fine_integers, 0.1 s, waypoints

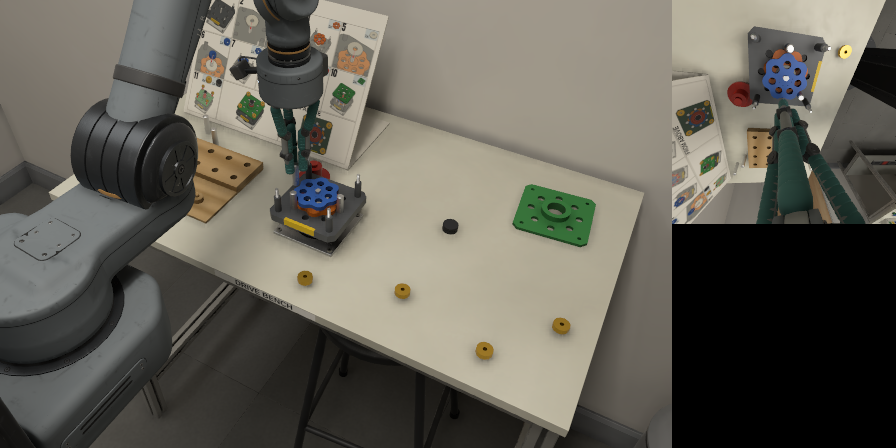R 552 15 125, 0 0 -100, -65 -76 0, 11. Base. Camera -147 -461 781, 63 36 -69, 49 -87 0
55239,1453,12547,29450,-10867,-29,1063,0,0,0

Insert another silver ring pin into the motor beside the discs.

55245,1484,10422,29565,-10710,18,679,-33,1,-1
